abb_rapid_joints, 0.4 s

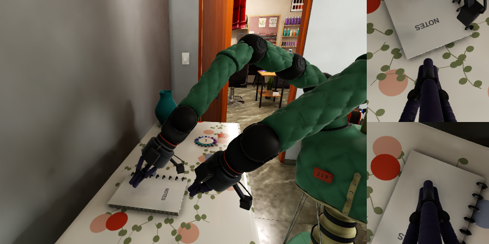R joints 7 57 -3 73 107 -24 -142, 806 -314 53, 60 -22 -77, 5 -95 32, 2. L joints -17 59 11 61 24 32 -43, 699 -163 70, 23 -60 -77, -67 -67 32, 2. Torso joints 228. Camera 985 213 451, -53 -77 -36, -82 57 -2
T_ROB_R: MoveAbsJ [7.3,57.0,-3.2,72.9,107.3,-24.4,-142.2], vmax, fine, tool0;
T_ROB_R: g_MoveTo 1.9;
T_ROB_L: MoveAbsJ [-16.8,58.7,11.3,61.3,24.0,32.3,-43.0], vmax, fine, tool0;
T_ROB_L: g_MoveTo 2.0;
Set_torso [227.9];

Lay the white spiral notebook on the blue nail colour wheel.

T_ROB_R: MoveAbsJ [7.2,52.9,0.1,77.8,98.1,-23.6,-132.1], vmax, fine, tool0;
T_ROB_R: g_MoveTo 0.0;
T_ROB_L: MoveAbsJ [-16.8,58.7,11.3,61.3,24.0,32.3,-42.9], vmax, fine, tool0;
T_ROB_L: g_MoveTo 0.3;
